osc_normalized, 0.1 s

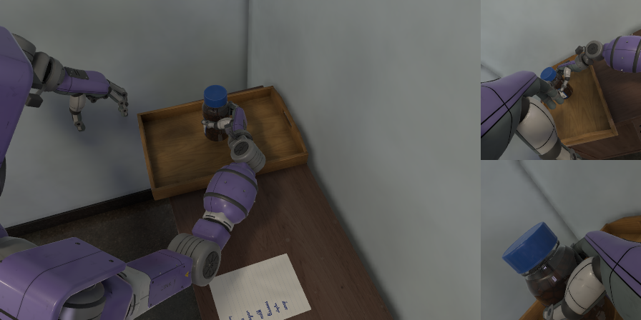R 712 -69 120, 14 94 -32, 99 -15 1, 66, tips 14 9 125, 20 93 127, 3 87 126, -13 90 121. L 432 45 316, 0 2 -100, -85 52 1, 79, tips 15 0 125, 24 -93 125, 6 -94 125, -10 -41 66. Camera 36 -485 933, 55 27 -79, 44 -90 0

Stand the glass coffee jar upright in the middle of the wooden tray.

[0.000, 0.000, -0.043, 0.000, 0.000, 0.000, -0.06, 0.000, 0.000, 0.000, 0.000, 0.000, 0.000, 0.000, 0.000, 0.000, 0.000, 0.000, 0.000, 0.000, 0.000, 0.000, 0.000, 0.000, 0.000, -0.64, 0.000, 0.000, 0.000, 0.000, 0.000, 0.000, 0.000, 0.000, 0.000, 0.000, 0.000, 0.000]
